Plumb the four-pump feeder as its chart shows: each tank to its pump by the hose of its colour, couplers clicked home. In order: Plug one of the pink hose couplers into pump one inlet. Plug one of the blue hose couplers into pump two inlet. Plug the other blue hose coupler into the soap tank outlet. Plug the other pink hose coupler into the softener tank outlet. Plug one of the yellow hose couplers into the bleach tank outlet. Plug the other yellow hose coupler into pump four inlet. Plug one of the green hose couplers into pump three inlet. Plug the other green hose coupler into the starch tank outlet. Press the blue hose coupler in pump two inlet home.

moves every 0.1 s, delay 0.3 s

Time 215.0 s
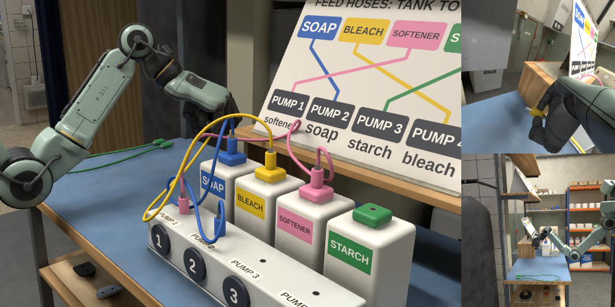C519 R494574505517596523595489472004t522538628i524569631m508554576r486551567e402585463

R484453482499477488500t503519491i501482489
R483456481499476487500t504520489i501480487
R484461480499476486500i504481488
R484464479499477485500
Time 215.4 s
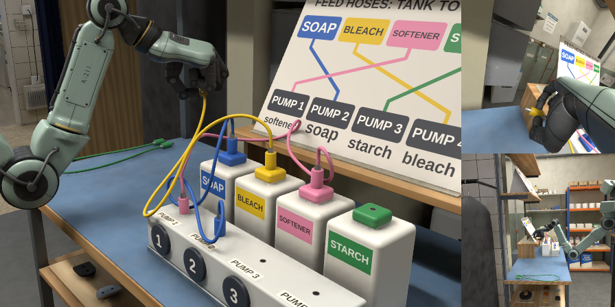C519 R487552498524593528596474503004t522539628i525569630m508554576r486551567e407583459

R485466478499478484500
R485468478499479483500
R485471477499479483500
R485473476499480482500
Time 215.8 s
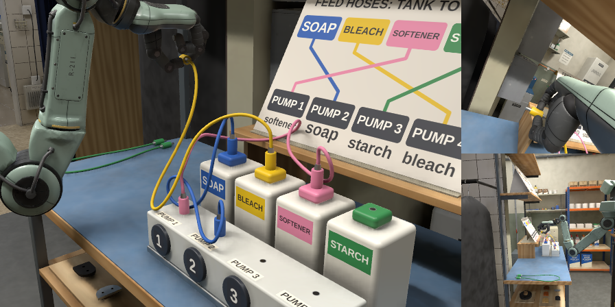C519 R480534490534587536581454536003t522539628i525569630m508554576r486551567e414581448

R486475475499481481500
R486476474499482480500
R486478472499483479500
R487480469499485478500
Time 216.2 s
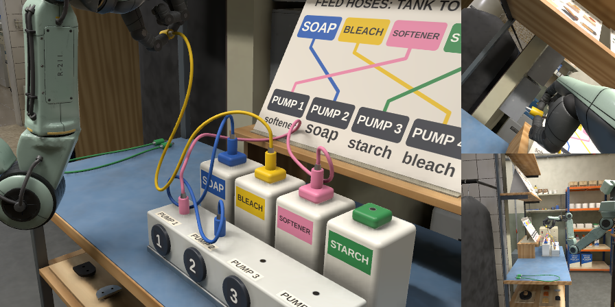C519 R474521480545577545551436558003t523539628i525569630m508554576r486551567e418580434

R489481466499487477500
R490483463499489476500
R491487457498493475500
R493490452496498475500
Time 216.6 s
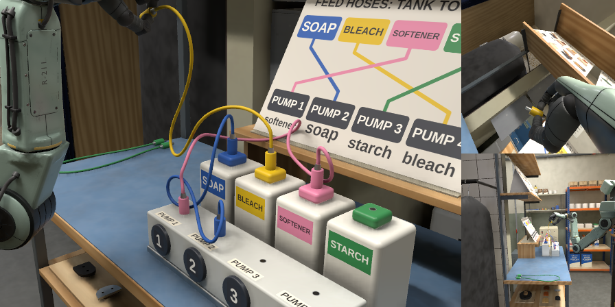C519 R468511468557561555512428568003t523539628i525569630m508554576r486551567e419580417

R498496448494504477500
R504502447493511479500
R510509450490516484500
R514514454488520488500
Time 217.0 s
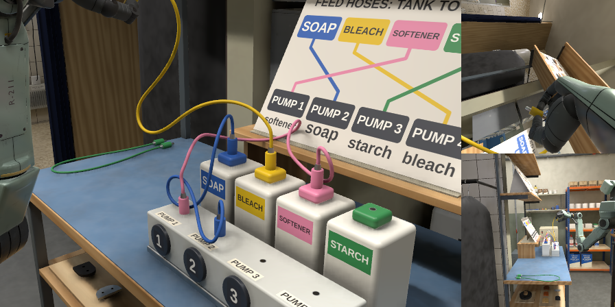C519 R465505451570542557483432571003t523539628i525569630m508554576r486551567e414581401

R518519458486522491500
R521522461485522494500
R525525464484522496500
R528528465484522498500
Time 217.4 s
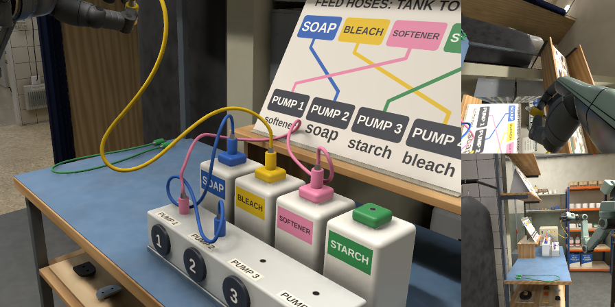C519 R470508426592527529487451586003t523539628i525569630m508554576r486551567e405586392

R530531467484520499500
R532533470484518500500
R533535472485516500500
R534536474487514501500
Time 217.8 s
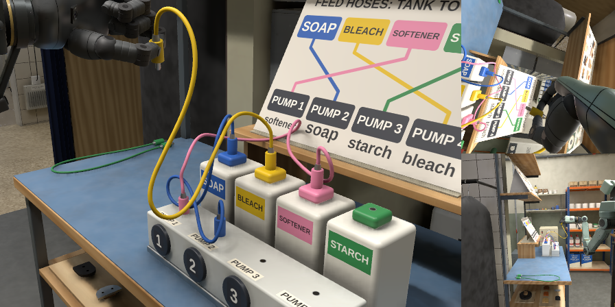C519 R482519408597524493514473595003t523539628i525569630m508554576r486551567e400590394

R535538475492510501500
R536538477496505500500
R536540478498502500500
R536541480
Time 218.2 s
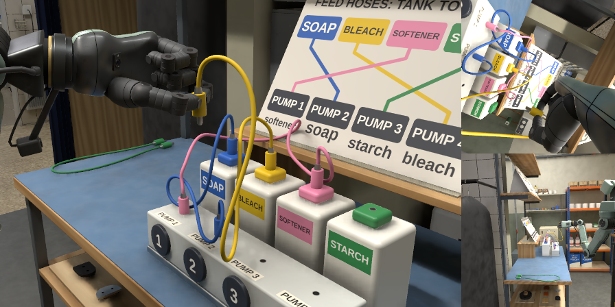C519 R496534395592521467535493594003t523539628i525569630m508554576r486551567e397595400

R536542482
R535542484
R533543486
R530543488
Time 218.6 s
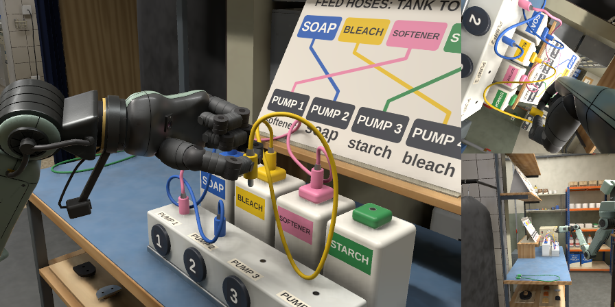C519 R510549386591520465537496593003t523539628i525569630m508554576r486551567e394597402

R524539491
R517532494
R509519498
hold
